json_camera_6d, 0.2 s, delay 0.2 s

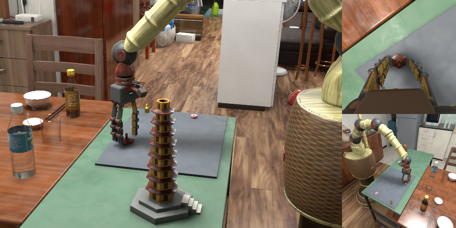R -152 65 1478, -2 93 36, 64 -27 72, 66. Base. Camera 649, 2 -93 -37
{"arm": {"position": [-0.152, 0.065, 1.478], "rotation": [-0.766, -0.245, 0.595, 0.643, -0.270, 0.717], "gripper": 0.066}, "base": [0.000, 0.000, 0.000]}

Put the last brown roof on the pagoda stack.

{"arm": {"position": [-0.152, 0.078, 1.483], "rotation": [-0.766, -0.250, 0.593, 0.643, -0.268, 0.718], "gripper": 0.066}, "base": [0.000, 0.000, 0.000]}
